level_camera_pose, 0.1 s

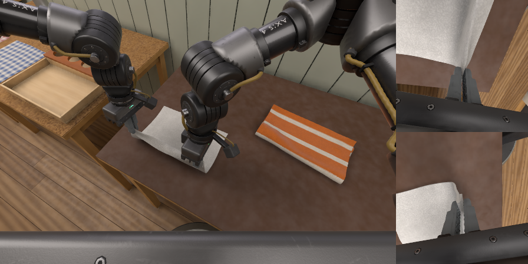R 0 480 223, -6 99 -11, -43 -12 -89, 8. L -207 480 338, -5 99 -9, -49 -10 -87, 4. Base. Head 0 56. Camera 564, 0 83 56, 100 0 0
R500620306494599489457488411008 L448620335495599491451490413004 B500500500 E500500

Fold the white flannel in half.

R503619311492599486456484412005 L451619340493599488452486414000
